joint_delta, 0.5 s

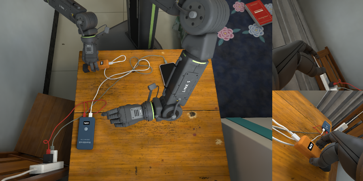R joints 57 -7 -100 98 21 -62 61, 296 255 707, 3 13 -99, 53 84 13, 29, tips 13 18 105, 20 59 105, 5 60 106, -8 37 47, -18 35 43. L joints 24 113 -82 94 61 70 47, 361 534 892, 69 -46 -56, -63 0 -78, 18, tips 13 -19 105, 12 -61 106, 6 -36 62, -8 -34 55, -18 -33 50. Torso joints 593. Base. Camera 364 714 1551, -17 -29 -94, -85 53 0

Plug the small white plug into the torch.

R470447497462511417322485t501523493i499489497m500487495r500500500l500500500 L500500500500500500500499t500500500i500500500m500500500r500500500l500500500 B500500500
